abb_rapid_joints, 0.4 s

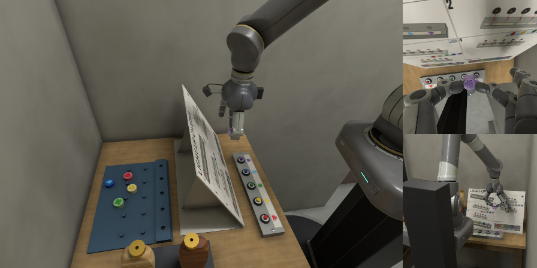R joints -18 16 -34 124 0 50 50, 473 -95 1020, 1 0 -100, 4 -100 0, 21, tips 0 -24 158, 30 95 176, 0 20 161, -30 95 176. Torso joints 807. Base. Camera 559 451 1451, 2 -77 -64, -100 -6 4
MoveAbsJ [-18.4,15.8,-34.5,124.3,-0.2,49.9,50.3], vmax, fine, tool0;
g_MoveTo 21.4;
Set_thumb [0.0,-24.4,158.1];
Set_index [30.3,95.1,175.7];
Set_middle [0.0,20.3,160.7];
Set_ring [-30.3,95.2,175.9];
Set_torso [807.5];
Set_base [0.0,0.0,0.0];

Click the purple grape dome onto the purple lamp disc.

MoveAbsJ [-11.6,24.3,-31.8,131.4,16.3,34.2,54.0], vmax, fine, tool0;
g_MoveTo 6.9;
Set_thumb [0.0,-16.4,154.1];
Set_index [30.3,94.7,175.9];
Set_middle [0.0,7.4,154.6];
Set_ring [-30.3,94.9,176.1];
Set_base [-0.2,0.0,0.0];
